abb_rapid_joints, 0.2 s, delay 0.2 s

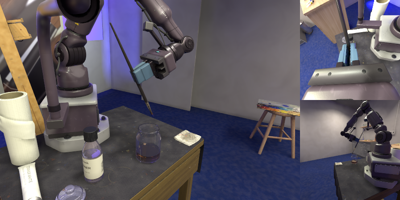R joints 47 31 30 112 -44 104 -16, 192 -199 279, -86 -29 -43, -33 95 0, 7. Camera 86 -730 408, 25 90 -35, 97 -25 3
MoveAbsJ [47.4,30.9,30.0,112.3,-43.9,104.4,-16.1], vmax, fine, tool0;
g_MoveTo 7.3;

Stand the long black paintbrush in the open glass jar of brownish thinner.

MoveAbsJ [49.2,30.7,28.3,114.7,-48.6,102.3,-18.2], vmax, fine, tool0;
g_MoveTo 0.0;
